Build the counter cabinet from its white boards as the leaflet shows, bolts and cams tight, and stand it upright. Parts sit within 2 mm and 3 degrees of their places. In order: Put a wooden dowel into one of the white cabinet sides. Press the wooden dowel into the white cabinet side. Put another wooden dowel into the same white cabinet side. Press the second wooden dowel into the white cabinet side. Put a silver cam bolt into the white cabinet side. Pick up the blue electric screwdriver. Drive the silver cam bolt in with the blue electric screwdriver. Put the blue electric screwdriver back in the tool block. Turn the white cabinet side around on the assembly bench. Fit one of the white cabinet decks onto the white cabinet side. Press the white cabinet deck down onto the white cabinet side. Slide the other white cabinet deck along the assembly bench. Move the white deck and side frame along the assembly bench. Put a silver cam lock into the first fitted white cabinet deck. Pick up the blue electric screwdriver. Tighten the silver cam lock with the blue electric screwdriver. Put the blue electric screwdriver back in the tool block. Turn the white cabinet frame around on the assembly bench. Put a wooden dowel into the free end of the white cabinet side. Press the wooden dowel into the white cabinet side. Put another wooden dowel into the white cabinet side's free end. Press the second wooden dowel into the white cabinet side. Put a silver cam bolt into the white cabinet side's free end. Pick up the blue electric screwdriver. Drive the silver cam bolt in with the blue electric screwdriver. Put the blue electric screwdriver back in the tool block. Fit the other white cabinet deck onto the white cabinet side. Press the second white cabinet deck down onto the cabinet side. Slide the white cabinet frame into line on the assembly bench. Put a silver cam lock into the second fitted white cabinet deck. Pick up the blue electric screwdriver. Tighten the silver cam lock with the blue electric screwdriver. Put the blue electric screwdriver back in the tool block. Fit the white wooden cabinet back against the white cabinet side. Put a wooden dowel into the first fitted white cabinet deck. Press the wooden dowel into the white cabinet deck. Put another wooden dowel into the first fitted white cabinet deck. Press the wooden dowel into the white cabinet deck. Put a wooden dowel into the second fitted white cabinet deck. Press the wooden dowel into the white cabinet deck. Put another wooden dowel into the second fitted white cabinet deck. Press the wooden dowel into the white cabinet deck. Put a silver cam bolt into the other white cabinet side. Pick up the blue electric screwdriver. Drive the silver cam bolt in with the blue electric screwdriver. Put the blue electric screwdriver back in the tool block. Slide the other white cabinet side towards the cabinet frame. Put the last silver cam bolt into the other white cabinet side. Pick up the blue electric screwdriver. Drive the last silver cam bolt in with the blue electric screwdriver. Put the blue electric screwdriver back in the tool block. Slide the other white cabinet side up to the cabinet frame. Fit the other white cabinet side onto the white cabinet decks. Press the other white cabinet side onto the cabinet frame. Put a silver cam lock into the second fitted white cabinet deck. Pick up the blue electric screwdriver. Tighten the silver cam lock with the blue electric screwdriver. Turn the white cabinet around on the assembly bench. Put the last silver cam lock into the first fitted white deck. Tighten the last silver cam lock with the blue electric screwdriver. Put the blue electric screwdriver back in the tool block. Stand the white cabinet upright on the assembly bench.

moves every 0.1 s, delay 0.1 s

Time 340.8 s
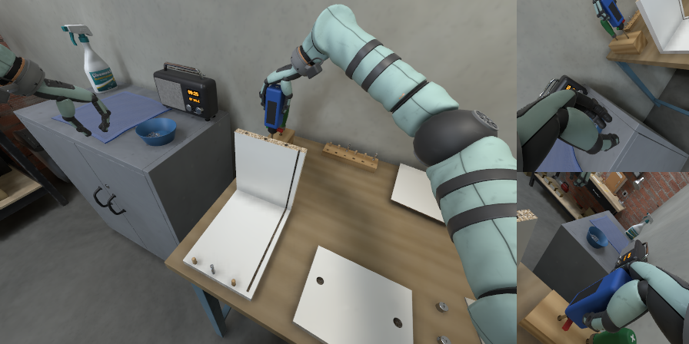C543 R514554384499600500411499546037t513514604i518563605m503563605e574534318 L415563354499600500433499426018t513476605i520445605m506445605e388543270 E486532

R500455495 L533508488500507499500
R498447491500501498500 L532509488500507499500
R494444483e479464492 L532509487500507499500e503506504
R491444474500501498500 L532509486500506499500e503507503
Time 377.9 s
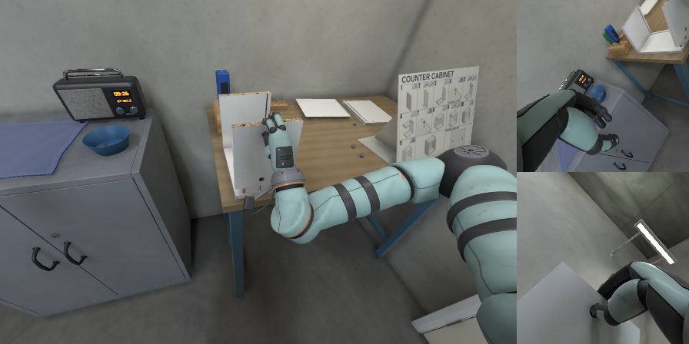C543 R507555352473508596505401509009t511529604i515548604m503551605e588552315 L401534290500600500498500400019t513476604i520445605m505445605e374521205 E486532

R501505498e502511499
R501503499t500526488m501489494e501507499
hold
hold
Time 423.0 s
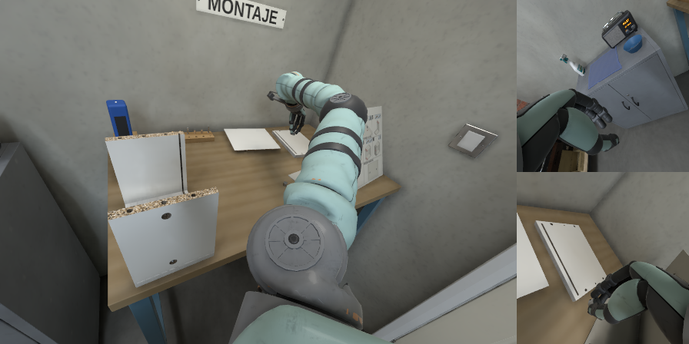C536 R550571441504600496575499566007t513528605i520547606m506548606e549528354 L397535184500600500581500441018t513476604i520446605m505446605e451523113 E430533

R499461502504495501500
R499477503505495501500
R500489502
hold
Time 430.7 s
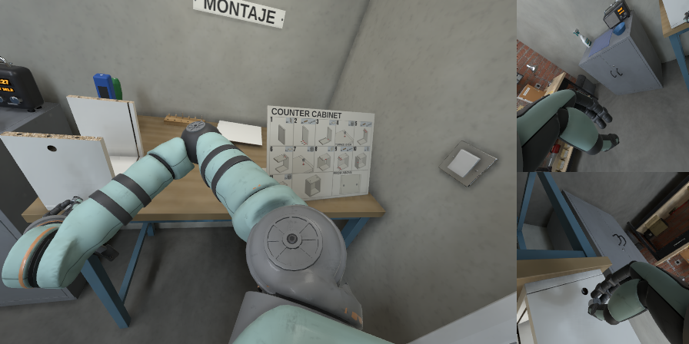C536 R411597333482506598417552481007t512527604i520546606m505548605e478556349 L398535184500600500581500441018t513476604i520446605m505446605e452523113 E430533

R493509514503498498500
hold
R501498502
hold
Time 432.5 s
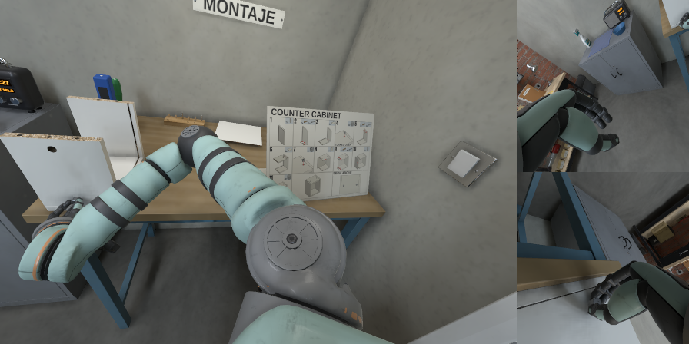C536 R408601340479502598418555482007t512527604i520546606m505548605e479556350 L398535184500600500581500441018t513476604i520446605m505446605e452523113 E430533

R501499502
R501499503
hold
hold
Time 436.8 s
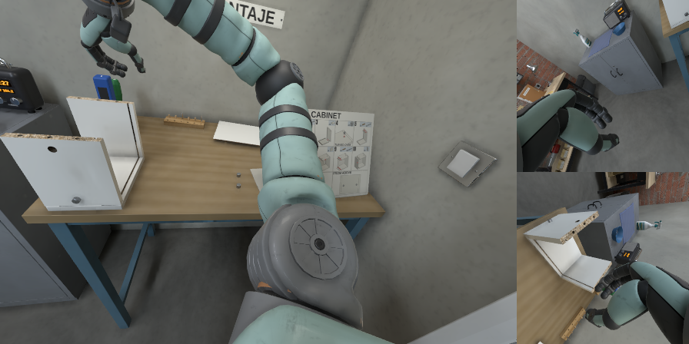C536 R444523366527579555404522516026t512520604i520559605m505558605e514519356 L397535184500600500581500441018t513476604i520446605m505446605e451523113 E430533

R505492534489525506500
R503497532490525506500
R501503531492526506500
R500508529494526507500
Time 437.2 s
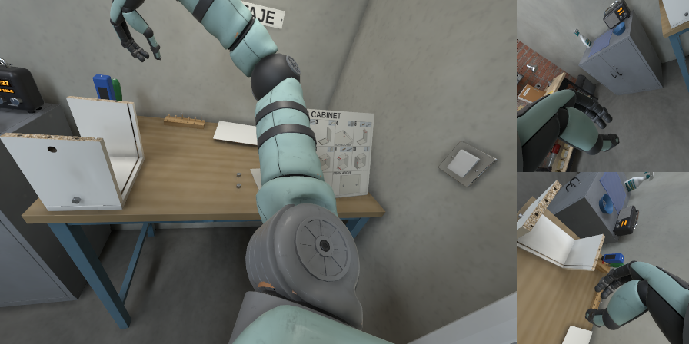C536 R446521380535590527413520546026t512520604i520559605m505558605e511517355 L397535184500600500581500441018t513476604i520446605m505446605e451523113 E430533

R499513526495526509500
R498516523496526510500
R498518520498525511500
R498519516499524512500
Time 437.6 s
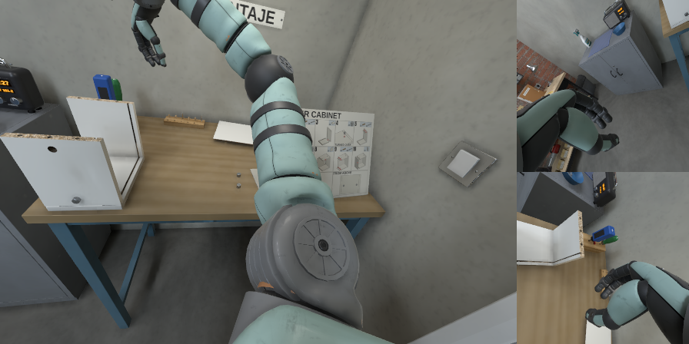C536 R445527390529596506435515575026t512520604i520559605m505558605e510520356 L398535184500600500581500441018t513476604i520446605m505446605e451523113 E430533

R499520513500524514500
R500518509501523515500
R501513505501519513500
R501508502501513510500
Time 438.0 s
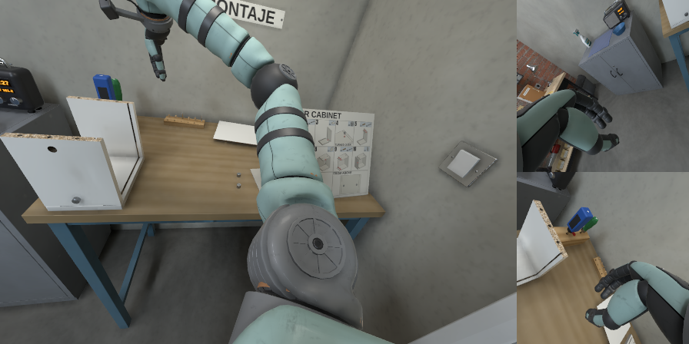C536 R444536396509600499463505593026t512520604i520559605m505558605e515523358 L398535184500600500581500441018t513476604i520446605m505446605e451523113 E430533

R501504500501507505500
hold
hold
hold
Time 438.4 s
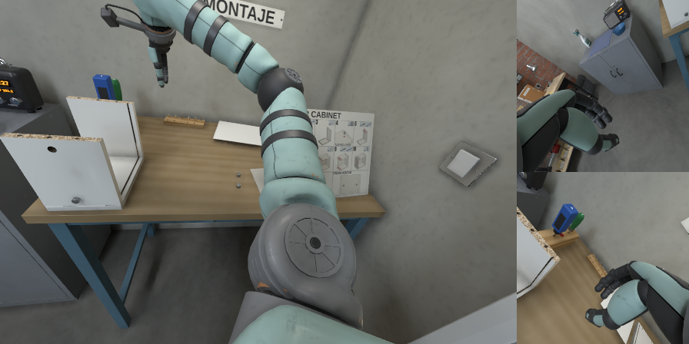C536 R443538396502600499472502596026t512520604i520559605m505558605e516523358 L397535184500600500581500441018t513476604i520446605m505446605e451523113 E430533

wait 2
R501498498
hold
R501498498
hold
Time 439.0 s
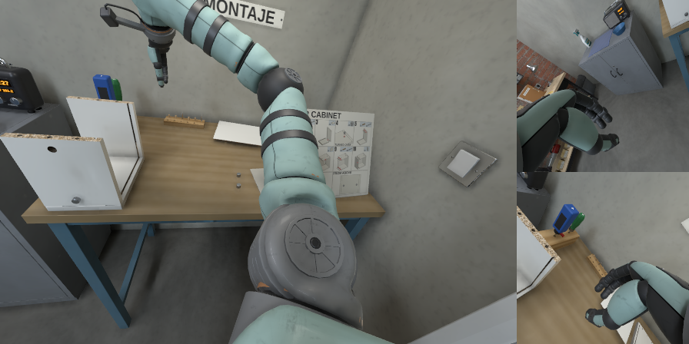C536 R443538396503600499472502596026t512520604i520559605m505558605e516523358 L397535184500600500581500441018t513476604i520446605m505446605e451523113 E430533

hold
hold
B503499500
B512496500
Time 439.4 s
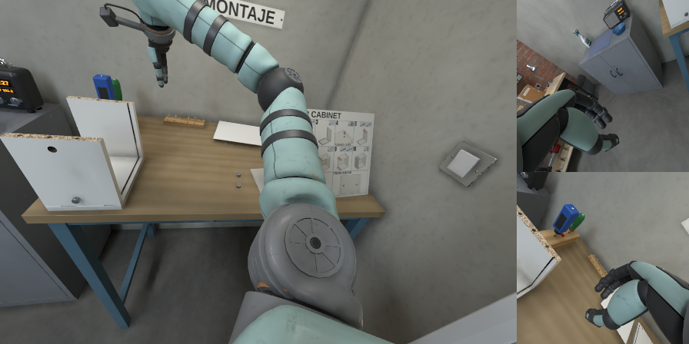C536 R443538396503600499472501596026t512520604i520559605m505558605e516523358 L397535184500600500581500441018t513476604i520446605m505446605e451523114 E430533

B525493500
R496502503500500500500 B538489501
B547486501
B554484501
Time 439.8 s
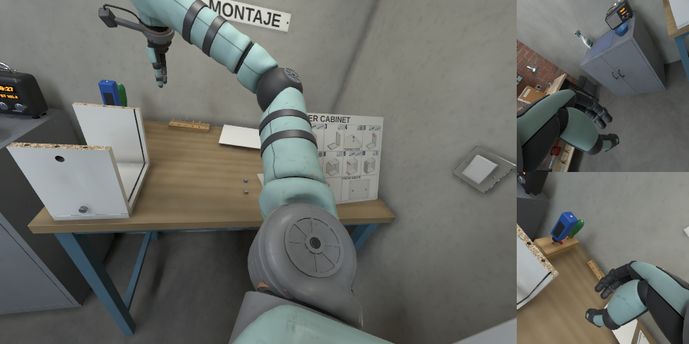C536 R443538396502600500472501596026t512520604i520559605m505558605e515523359 L397535184500600500581500441018t513476604i520446605m505446605e450523114 E430533

B557483500
B557483500
B553484501
B545486501
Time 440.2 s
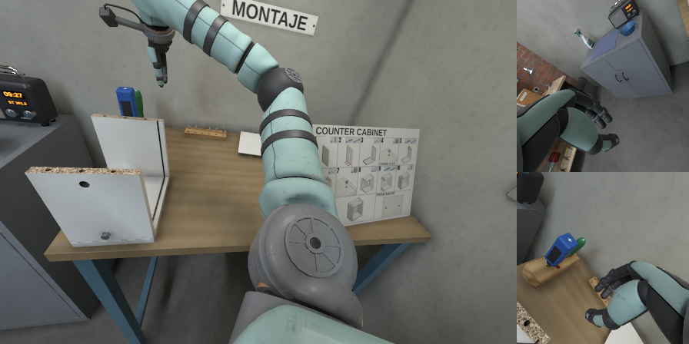C536 R444538396503600499472501596026t512520604i520559605m505558605e517523357 L398535184500600500581499441018t513476604i520446605m505446605e452523113 E430533

B536489500
R505496497 B524493500
B511497500
hold
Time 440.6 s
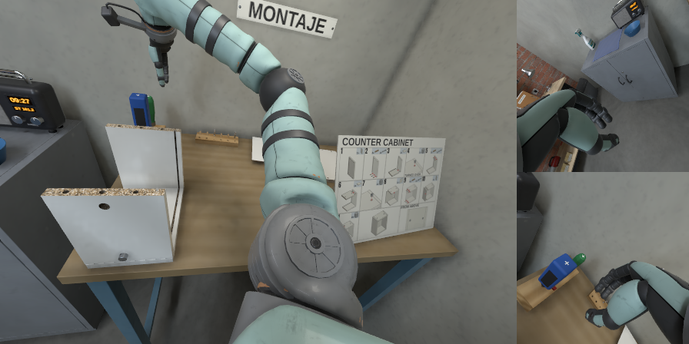C536 R445538395503600499472502596026t512520604i520559605m505558605e519523357 L398535184501600499581499441018t513476604i520446605m505446605e454522111 E430533

hold
hold
hold
hold
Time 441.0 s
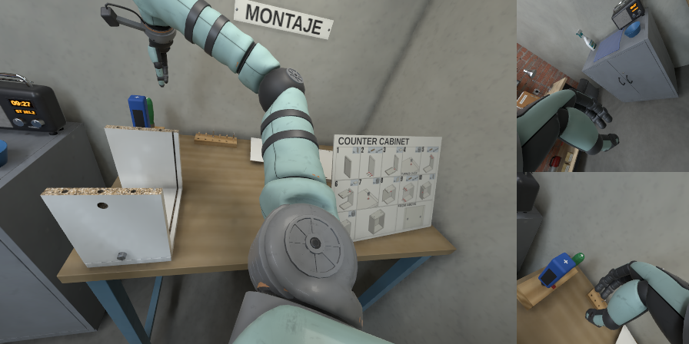C536 R443538396502600500472501596026t512520604i520559605m505558605e516523359 L397535184500600500581500441018t513476604i520446605m505446605e451523114 E430533

hold
hold
hold
hold
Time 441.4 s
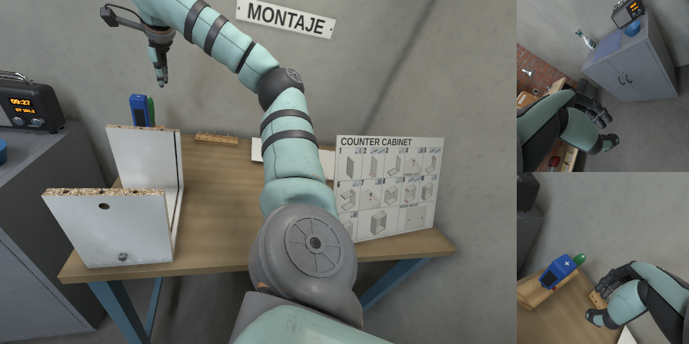C536 R444538396502600499472501596026t512520604i520559605m505558605e517523358 L398535184500600500581500441018t513476604i520446605m505446605e451523113 E430533

hold
Rt500498501i500503501m500501500
Rt500490502i500512502m500508501
Rt500479501i499521501m500519501
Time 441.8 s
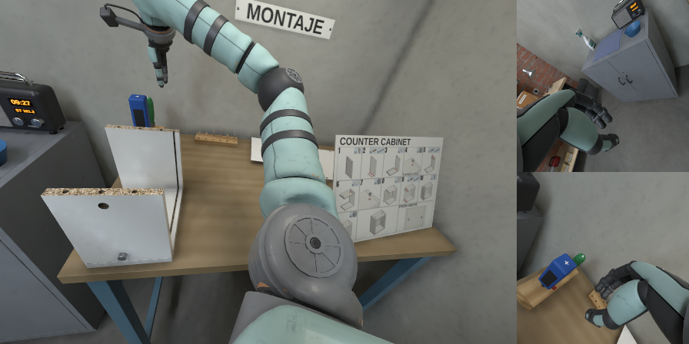C536 R443538396502600499472501596031t512518605i520562606m505560606e517523358 L397535184500600500581500441018t513476604i520446605m505446605e451523113 E430533

Rt500473499i498523500m499524501
Rt501478497i498519497m498524499
hold
hold
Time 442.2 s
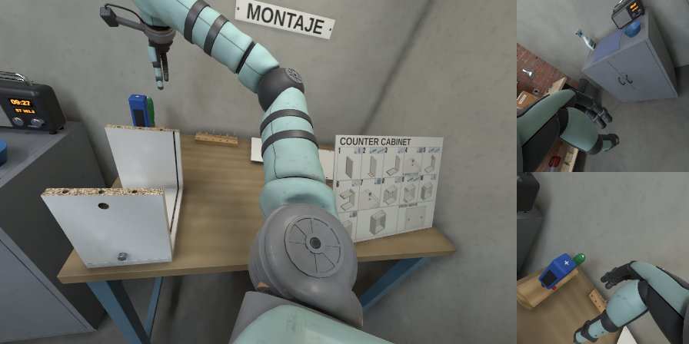C536 R443538396502600499472501596081t513492604i518587605m504587606e516523358 L398535184500600500581500441018t513476604i520446605m505446605e451523113 E430533

hold
Ri500501500
Rt500503501i500498501m500499500
R491500503t500510502i500490502m500494500
R476503509500500501500i500491501m500489500
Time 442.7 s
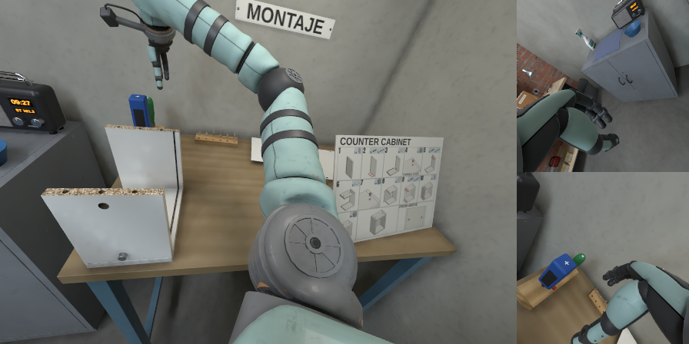C536 R443538396502600499472501596081t513491603i518588604m503589605e515523358 L397535184500600500581500441018t513476604i520446605m505446605e451523113 E430533

R466509513m500495500
R464515514501500501500i500498500m500495500
R466520513t500503500i500499500m500499500
R471524511501500502500t499499500m500499500
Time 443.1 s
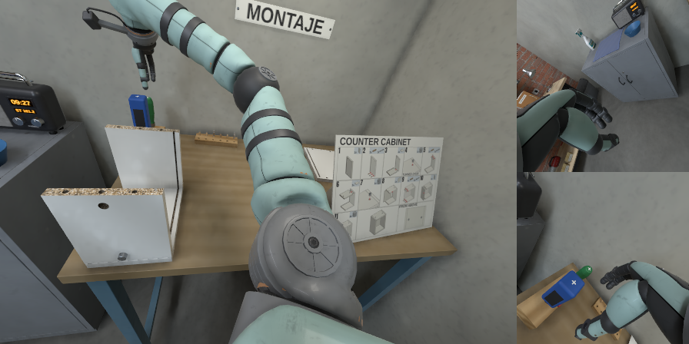C536 R429543402502600499472501596068t513500605i518579605m503581605e499526356 L397535184500600500581500441018t513476604i520446605m505446605e452523113 E430533

R482518507t499500500i500499500
R494507503t500504500i500496500m500498500
Rt500499500i499500500m501500500
Rt500503500i500498500m500498500
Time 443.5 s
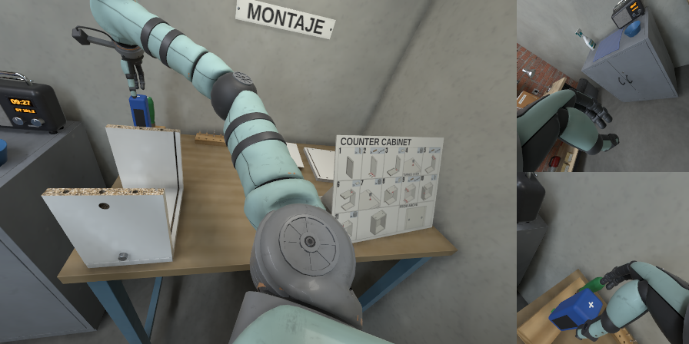C536 R422550405500600499472501596064t513502605i518577605m503579605e495528355 L398535184500600500581500441018t513476604i520446605m505446605e452523113 E430533

Rt500498500i500502500m500499500
R500501499501501500500
R501506499501502500500
R502511499500502500500
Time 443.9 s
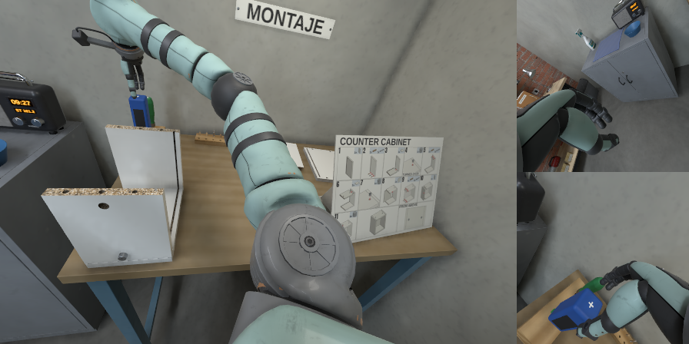C536 R421551404500600500473500596066t513500605i518578605m503579605e495529355 L398535184500600500581500441018t513476604i520446605m505446605e451523113 E430533

R502516499
R502519499500501500500
R502519500
R501519500
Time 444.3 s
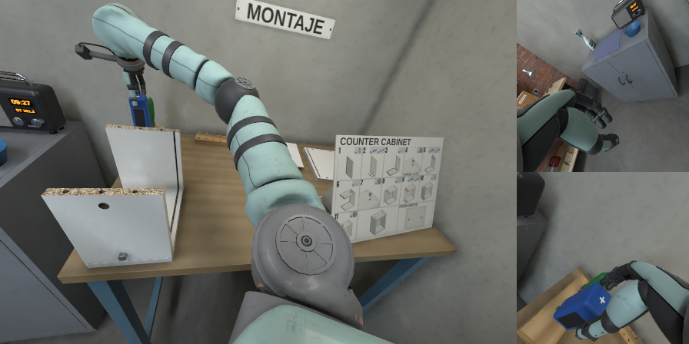C536 R422559404500600500475500597066t513500605i518578605m503578605e497532357 L398535184500600500581500441018t513476604i520446605m505446605e451523113 E430533

R501520499
R501517499
R501512499
R502507499
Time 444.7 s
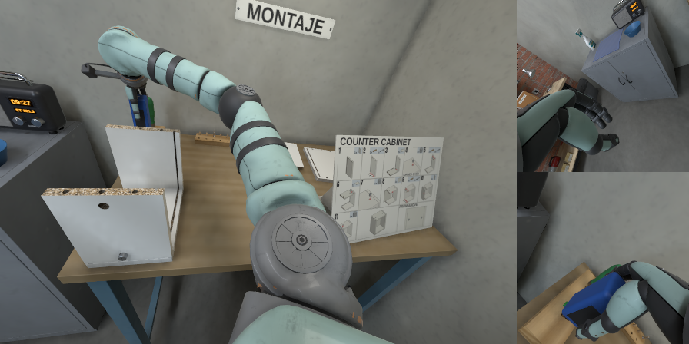C536 R422567404500600500475500597066t513500605i518578605m503578605e498535358 L398535184500600500581500441018t513476604i520446605m505446605e452523113 E430533

hold
Rt500498500
Rt500506501i500496501m500497500
hold
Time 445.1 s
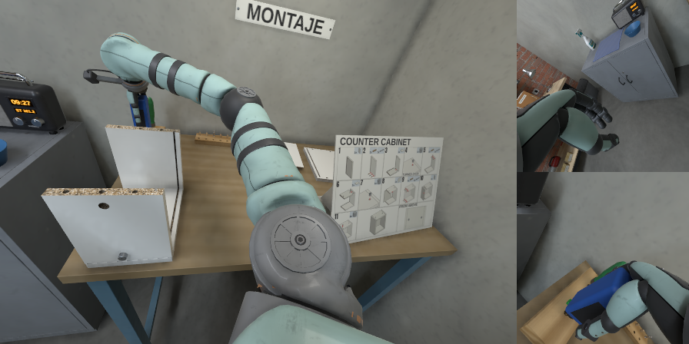C536 R422568404500600500475500597066t513499605i518578606m503578605e499535358 L398535184500600500581500441018t513476604i520446605m505446605e451523113 E430533

Ri500496500m500498500
R501499500t500503500
hold
R501499500t500502500i500499500m500499500
Ri500498500m500498500
hold
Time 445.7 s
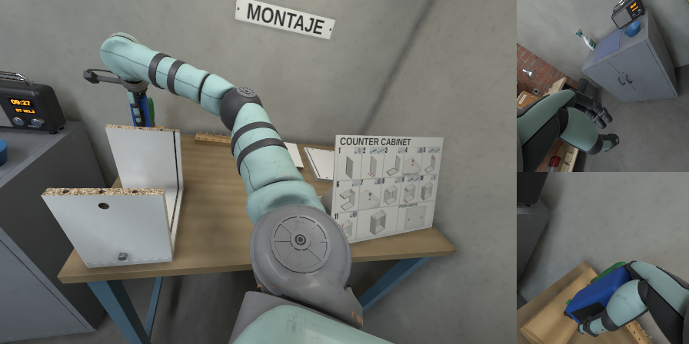C536 R422568405500600500475500597056t513506606i518573606m504575605e499535358 L398535184500600500581500441018t513476604i520446605m505446605e451523113 E430533

hold
Rt500502499i500498500
hold
Rt500503499i500498500m500498500
Rt500504500i500496500m500496500
Rt499504500i500495500m500495500
Rt499505500i500495500m500495500
Rt500505499i500495499m500495499
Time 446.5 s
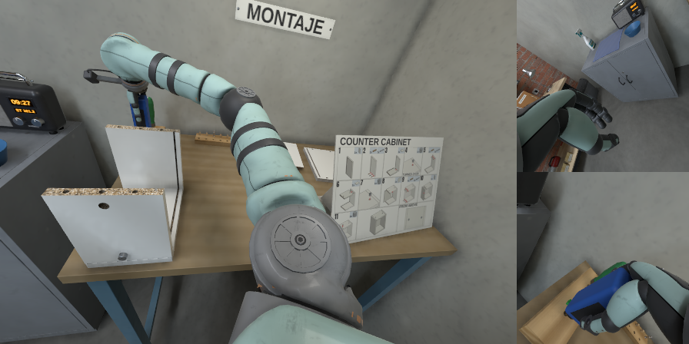C536 R422568405500600500475500597047t513510605i518568606m504570605e498535358 L398535184500600500581500441018t513476604i520446605m505446605e451523113 E430533

Rt500506499i500496499m500495499
Rt500505499i500495499m500496499
Rt500505500i500494500m500496500
Rt500506500i500493500m500496500
Rt500507500m500496500
Rt500509499i500493499
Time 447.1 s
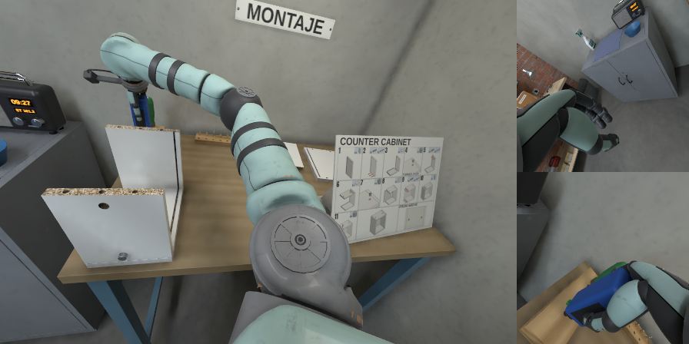C536 R422568405500600501475499597038t513515604i517564605m503565605e499535358 L398535184500600500581500441018t513476604i520446605m505446605e451523113 E430533

hold
Rt501510498i500491499m500495499
Rt501511498
Rt501512498i499490499m500494499
Rt501513498i499489498
Rt501515498
hold
R501495499t501517496i500488497m500493498
R501484499
R501472499
R501465499
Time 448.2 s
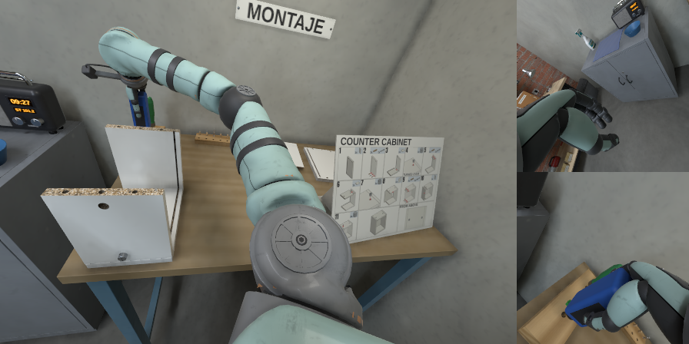C536 R422563405500600500475500597037t513515604i518564605m503565605e498534357 L398535184500600500581500441018t513476604i520446605m505446605e452523113 E430533

R501464498
R501466498
R501471499
R501483499e494491494
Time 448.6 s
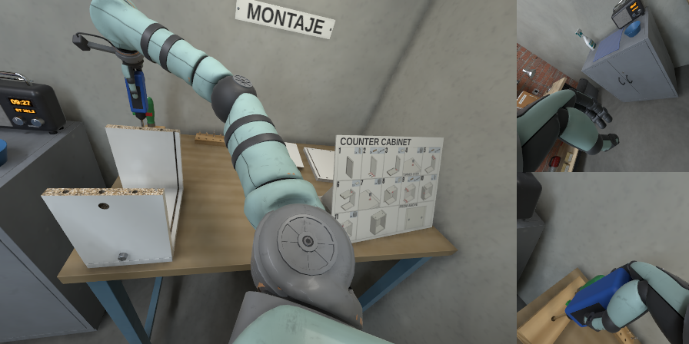C536 R422549405500600500475500597037t512515604i518564605m503565605e494529355 L398535184500600500581500441018t513476604i520446605m505446605e452523113 E430533

hold
R502497499
hold
hold
hold
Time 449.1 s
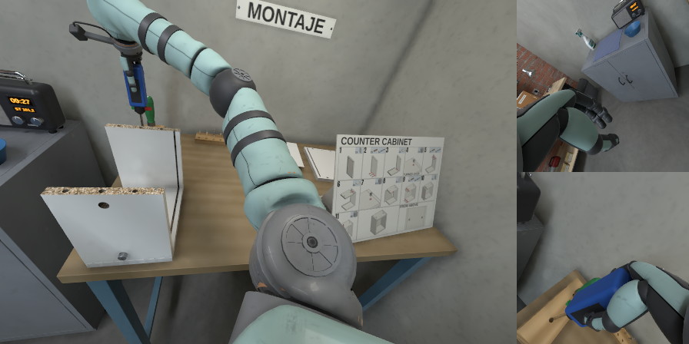C536 R422548405500600500475500597037t512515604i518564605m503565605e494527354 L398535184500600500581500441018t513476604i520446605m505446605e452523113 E430533

hold
R502497498
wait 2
R501498498
B500502498
